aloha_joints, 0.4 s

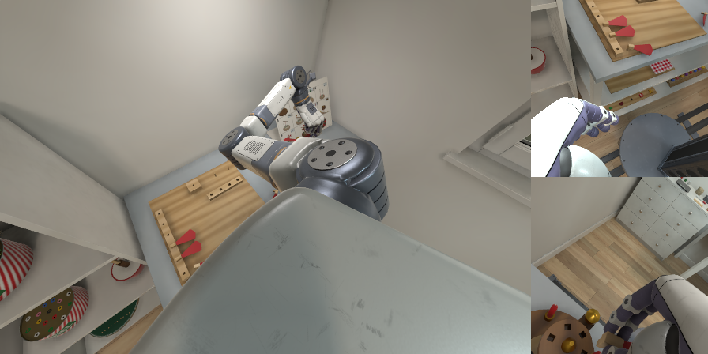R joints 57 15 80 86 -93 -102 90, 234 -656 1048, 0 -8 -100, -98 18 -1, 8, tips 15 34 125, 24 56 125, 6 58 125, -10 42 56, -22 42 51. L joints -57 39 48 133 95 -92 -11, 151 333 1036, -57 -36 -74, -79 49 37, 96, tips 15 12 123, 21 -106 124, 4 -106 125, -13 -107 122, -28 -104 102. Torso joints 849. Base. Head -58 55. Camera 88 -61 1550, 30 -49 -82, -85 -53 0
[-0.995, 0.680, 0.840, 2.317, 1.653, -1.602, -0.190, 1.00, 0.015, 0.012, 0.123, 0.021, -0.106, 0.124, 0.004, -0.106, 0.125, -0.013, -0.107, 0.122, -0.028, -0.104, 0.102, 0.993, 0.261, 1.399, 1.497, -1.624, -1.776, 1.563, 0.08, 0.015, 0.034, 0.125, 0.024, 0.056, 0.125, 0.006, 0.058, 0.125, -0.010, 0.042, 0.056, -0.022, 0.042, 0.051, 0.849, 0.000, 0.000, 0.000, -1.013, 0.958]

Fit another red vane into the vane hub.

[-0.994, 0.679, 0.838, 2.314, 1.651, -1.601, -0.193, 1.00, 0.015, 0.012, 0.123, 0.021, -0.106, 0.124, 0.004, -0.106, 0.125, -0.013, -0.107, 0.122, -0.028, -0.104, 0.102, 0.969, 0.243, 1.485, 1.444, -1.601, -1.698, 1.634, 0.00, 0.016, 0.047, 0.121, 0.023, 0.049, 0.123, 0.006, 0.053, 0.123, -0.010, 0.042, 0.056, -0.021, 0.041, 0.052, 0.850, 0.000, 0.000, 0.000, -1.011, 0.958]
